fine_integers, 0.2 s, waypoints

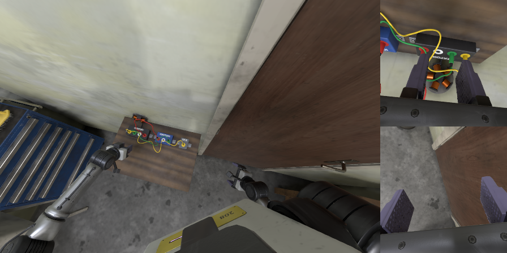R 115 -249 83, 47 9 -88, 72 -61 33, 94. L 473 277 118, 41 -28 -87, 57 82 0, 40. Base. Camera 210 -20 856, 32 -12 -94, -36 -93 0
11531,-24927,8275,26026,13181,7245,9400,47336,27699,11843,7940,25138,-2052,3971,0,0,0

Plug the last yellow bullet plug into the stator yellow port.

11560,-24947,8286,26018,13180,7246,9400,42367,24815,12399,7939,25147,-2105,7521,-6,-1,0
